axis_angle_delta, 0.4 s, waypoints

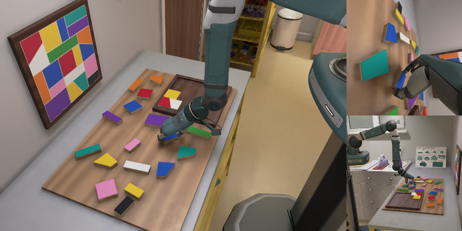R 535 -69 35, 17 -40 -90, 92 39 0, 33, tips 15 13 124, 15 79 125, 6 44 67. Base. Camera 492 621 746, 3 -75 -66, -100 -5 0

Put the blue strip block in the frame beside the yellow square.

position: 0.1 -0.1 -0.1; rotation: 0.64 0.18 -0.75 11.7; gripper: 1.9; thumb: 0.1 0.6 0.0; index: 0.1 -0.7 -0.1; middle: 0.0 0.0 -0.2
base: 0.0 0.0 0.0
